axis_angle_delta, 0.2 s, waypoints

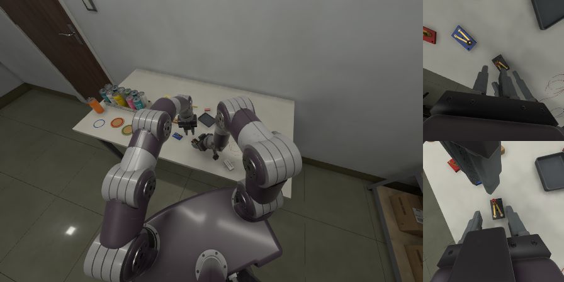R 476 -117 856, 63 32 -71, 45 -90 -1, 56. L 527 -88 901, 1 0 -100, -30 -95 0, 26. Camera 9 -26 1582, 51 -19 -84, -35 -94 0

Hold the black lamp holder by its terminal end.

right position: 0.0 0.0 -0.1
left position: 0.0 0.0 -0.1; gripper: 2.2
